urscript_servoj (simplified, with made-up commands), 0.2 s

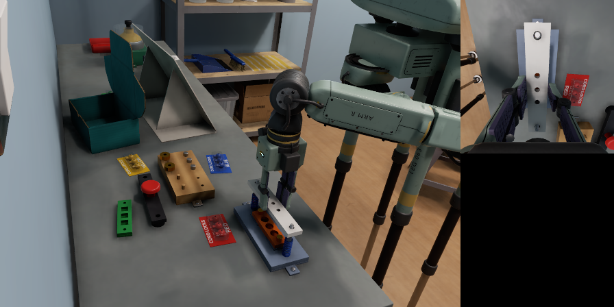R joints -92 101 75 123 73 96 55, 562 186 103, 0 1 -100, 100 2 0, 34. Torso joints 567. Base. Camera 920 764 611, -34 -79 -51, -93 35 7
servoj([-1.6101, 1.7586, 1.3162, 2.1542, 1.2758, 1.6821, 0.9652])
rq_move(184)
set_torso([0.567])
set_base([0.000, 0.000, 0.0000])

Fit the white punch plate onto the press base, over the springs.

servoj([-1.6111, 1.7523, 1.3255, 2.1593, 1.2855, 1.6760, 0.9639])
rq_move(204)
